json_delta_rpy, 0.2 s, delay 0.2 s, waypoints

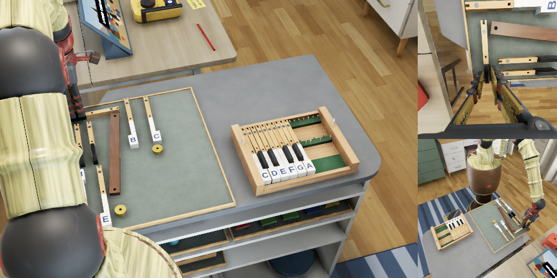R 696 186 773, -1 0 -100, -96 -28 1, 17. Base. Camera -278 -196 1754, 66 1 -75, 2 -100 1

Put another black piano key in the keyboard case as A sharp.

{"arm": {"position": {"x": -0.1, "y": 1.2, "z": -7.4}, "rotation": {"roll": 0.1, "pitch": -0.1, "yaw": -0.5}, "grip": 0.00}}
